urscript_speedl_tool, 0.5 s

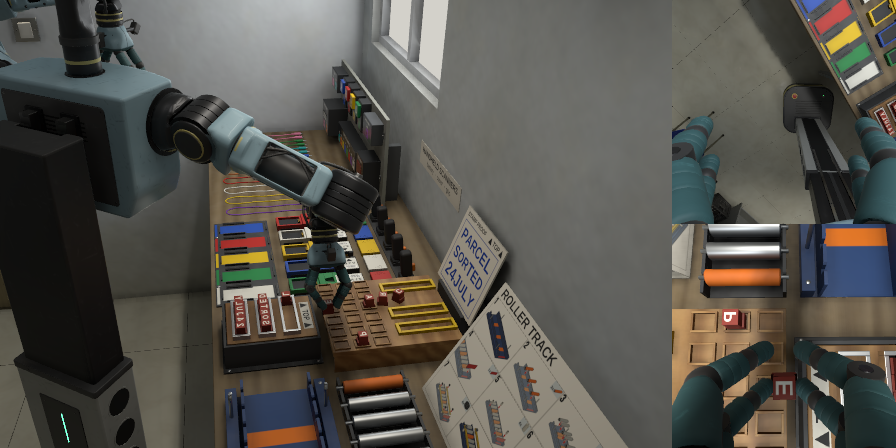R 1 833 1131, 8 89 -45, -98 0 -19, 15, tips 19 -16 131, 19 16 131, -19 17 132, -19 -16 132. L -510 447 1473, 0 100 0, 91 0 -42, 112, tips 19 66 131, 19 -66 131, -19 -66 131, -19 66 131. Base. Camera 911, 1 49 87, 100 -2 0

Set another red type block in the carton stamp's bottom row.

speedl(in_tool([-0.085, 0.117, -0.018, 0.00, 0.00, 0.00]), a=5) # right
rq_move(220) # right
set_thumb([0.000, 0.000, 0.000]) # right
set_index([0.000, 0.000, 0.000]) # right
set_middle([0.000, -0.002, -0.002]) # right
set_ring([0.000, 0.003, -0.002]) # right
speedl(in_tool([0.000, -0.001, 0.000, 0.00, 0.00, 0.00]), a=5) # left
rq_move(0) # left
set_thumb([0.000, 0.000, 0.000]) # left
set_index([0.000, 0.000, 0.000]) # left
set_middle([0.000, 0.000, 0.000]) # left
set_ring([0.000, 0.000, 0.000]) # left
set_base([0.000, 0.000, 0.000])
